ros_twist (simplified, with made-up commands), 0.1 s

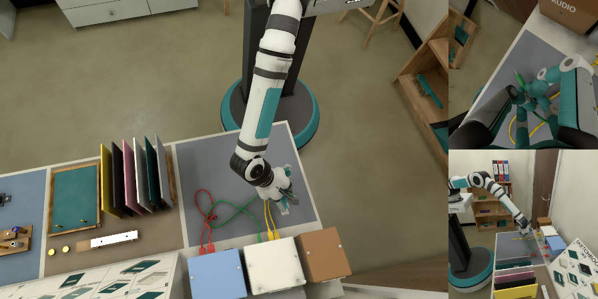R 671 -196 48, 19 49 -85, -29 -80 -53, 14, tips 0 21 117, 26 -8 108, 9 7 148, -10 7 148, -26 -8 108. Base. Camera 867 -400 927, -40 4 -91, 19 98 -4

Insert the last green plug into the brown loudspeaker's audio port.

twist: {linear: {x: 0.023, y: 0.020, z: 0.008}, angular: {x: 0.14, y: -0.13, z: -0.65}}
gripper: {position: 0.000}
thumb: {thumb_x: 0.000, thumb_y: 0.000, thumb_z: 0.000}
index: {index_x: 0.000, index_y: 0.000, index_z: 0.000}
middle: {middle_x: 0.000, middle_y: 0.000, middle_z: 0.000}
ring: {ring_x: 0.000, ring_y: 0.000, ring_z: 0.000}
little: {little_x: 0.000, little_y: 0.000, little_z: 0.000}
cmd_vel: {linear: {x: 0.000, y: 0.000}, angular: {z: 0.00}}
